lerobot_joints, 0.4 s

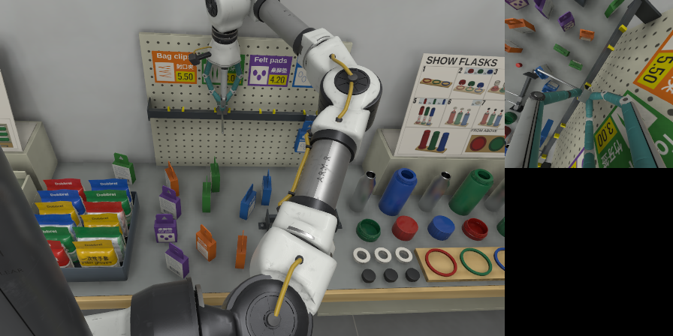R joints 113 38 -106 61 -79 89 -151, 694 -271 297, 13 -2 -99, 98 -14 13, 9, tips 0 -22 199, 4 4 199, -5 4 199. Torso joints 353. Base. Camera -147 -108 925, 66 -21 -72, -22 -97 9
{"j1.pos": 113.4, "j2.pos": 38.5, "j3.pos": -106.3, "j4.pos": 60.9, "j5.pos": -78.5, "j6.pos": 89.0, "j7.pos": -151.2, "grip.pos": 5, "thumb_x.pos": 0.0, "thumb_y.pos": -22.0, "thumb_z.pos": 198.9, "index_x.pos": 3.7, "index_y.pos": 3.7, "index_z.pos": 199.4, "middle_x.pos": -4.7, "middle_y.pos": 3.8, "middle_z.pos": 198.9, "t1.pos": 352.7, "forward.pos": 0.0, "left.pos": 0.0, "turn_left.pos": 0.0}

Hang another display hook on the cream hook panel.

{"j1.pos": 112.8, "j2.pos": 38.5, "j3.pos": -106.3, "j4.pos": 60.9, "j5.pos": -78.8, "j6.pos": 88.3, "j7.pos": -151.2, "grip.pos": 7, "thumb_x.pos": 0.0, "thumb_y.pos": -7.6, "thumb_z.pos": 195.0, "index_x.pos": -13.6, "index_y.pos": -8.0, "index_z.pos": 190.7, "middle_x.pos": 11.2, "middle_y.pos": -6.6, "middle_z.pos": 191.5, "t1.pos": 352.7, "forward.pos": 0.0, "left.pos": -0.2, "turn_left.pos": 0.0}
